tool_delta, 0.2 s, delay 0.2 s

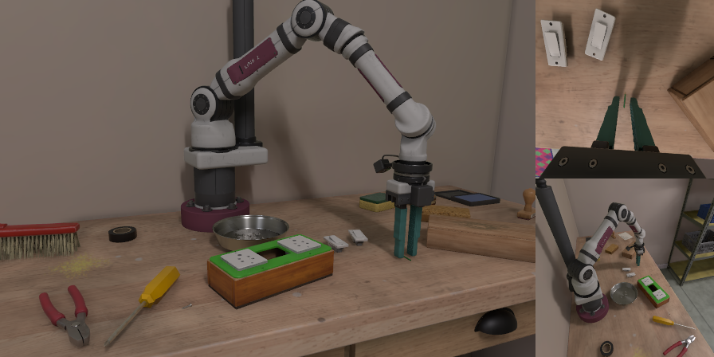R 266 289 713, 0 100 0, 94 0 34, 19. Camera 1185, 0 20 98, 100 0 0

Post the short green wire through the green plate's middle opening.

R500500504500500500481
